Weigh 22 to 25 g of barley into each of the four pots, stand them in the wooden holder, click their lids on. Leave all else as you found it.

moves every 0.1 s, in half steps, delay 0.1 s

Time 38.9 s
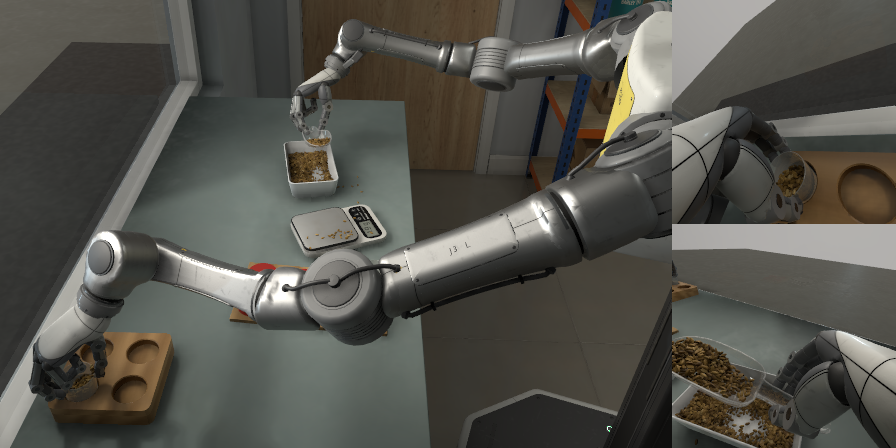C538 R487691593504587452401498489015t516535634i526566635m507566635r489547560e591648589 L399701412500600500582500558045t513481634i525419635m507420635r489453560e506644398

Rt499524491 Lt500490499i500504500m500504499r500501501
Rt499524491 Lt499499500i500497500m500496500r500502505
Rt499524491 Lt499507500i500491500m500490500r500503509
Rt499524491 Lt499508500i500490500m500489500r500502509
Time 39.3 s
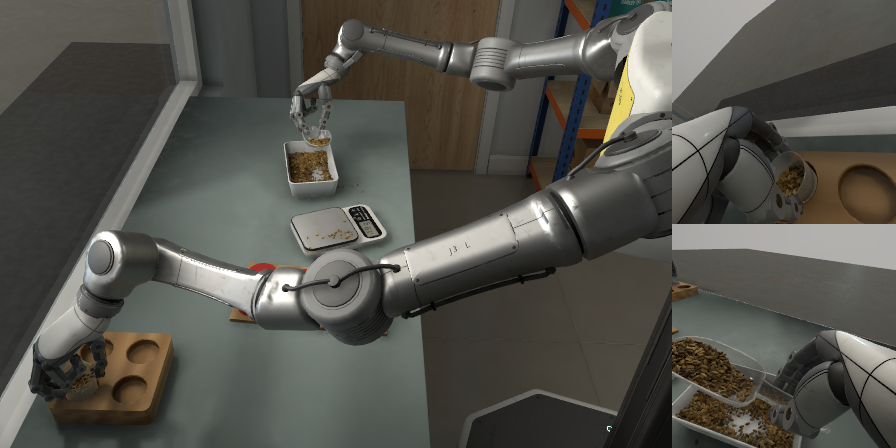C538 R487691593504587452401498489015t516535634i526566635m507566635r489547560e591648589 L399701412500600500582500558047t513482634i526418635m507419635r489454562e506644398

Rt499524491 Lt499508500
Rt499524491 Lt499504500m500497500
Rt499524491 Lt500501500
Rt499524491
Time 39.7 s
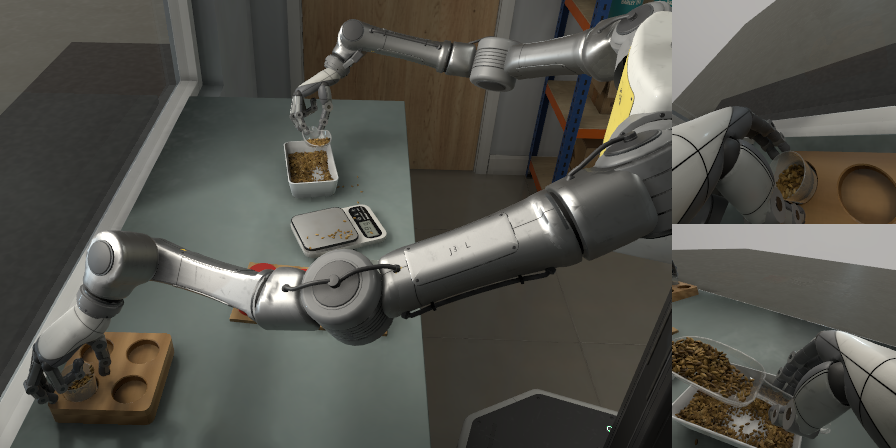C538 R487691593504587452401498489015t516535634i526566635m507566635r489547560e591648589 L399701412500600500581500558065t512490634i526408635m507408635r489456571e506644398

Rt499524491
Rt499524491
Rt499524491
Rt499524491
Rt499524491 L504496500
R497494501496500499500t499524491 L504484500
R492492503493502495500t499524491 L505466498
R490490503491502494500t499524491 L517448505502506501500
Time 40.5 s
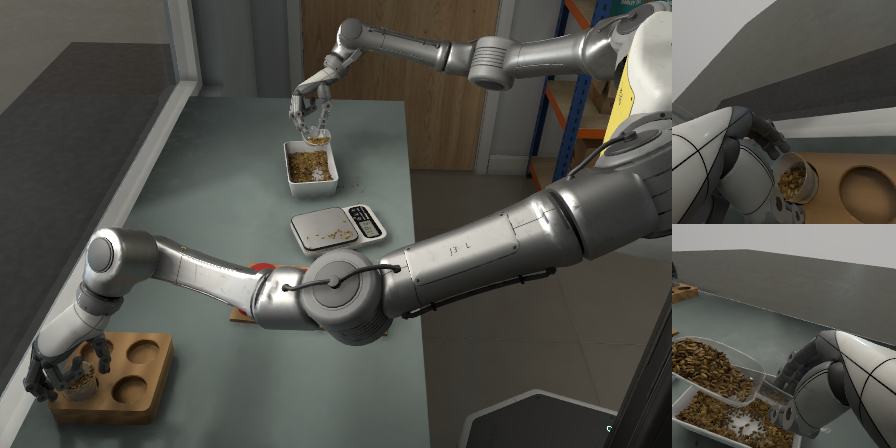C538 R486690593504587450401499489015t516535634i526566635m507566635r489547560e590647588 L400698412500600500581500558065t512490634i526408635m507408635r489456571e506644398

R490490503491500494500t499524491 L535436516502512501500e504496448
R493490519t499524491 L560452528500518500500
R496494537498500499500t499524491 L586480545501526498500
R501496513t499524491 L598498552501532498500
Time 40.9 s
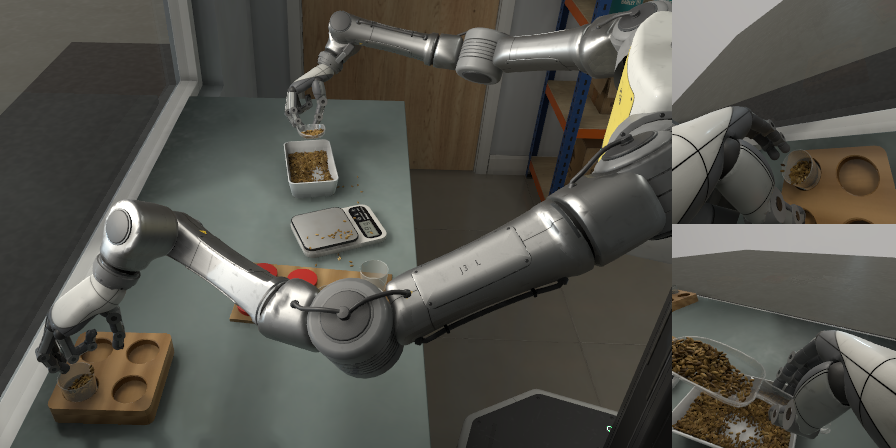C538 R484689596507584446401501489015t516535634i526566635m507566635r489547560e583642586 L409688417499600500587501549065t512490634i526408635m507408635r489456571e508644386

R507496472t499524491 L600502552501534498500
R509498467t499524491 L600502552501534496500e530524458
Rt499524491 L601502555501534496500e525518465
R504498495t499524491 L599502554499532497500e525518469
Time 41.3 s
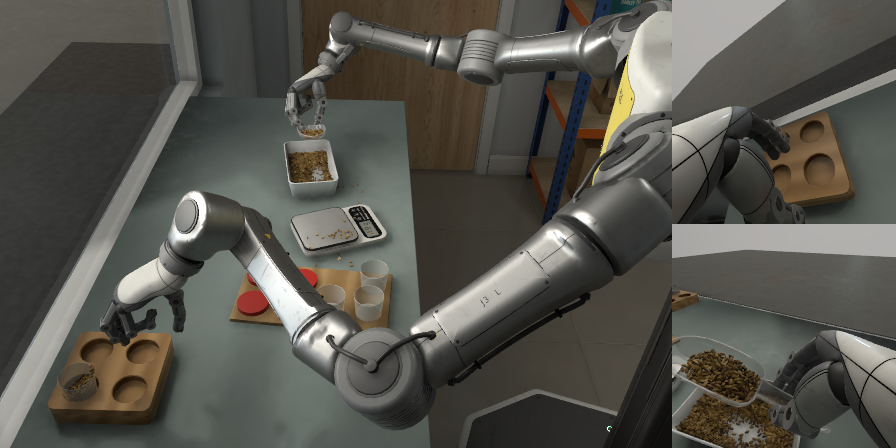C538 R484689594507584446401501489015t516535634i526566635m507566635r489547560e584643586 L430688429498600500597501526065t512490634i526408635m507408635r489456571e516652372

Rt499524491 L599504554499532497500e521518478
Rt499524491 L599502554501534496500
R503496499t499524491 L600502552501534496500
Rt499524491 L600502552501532498500
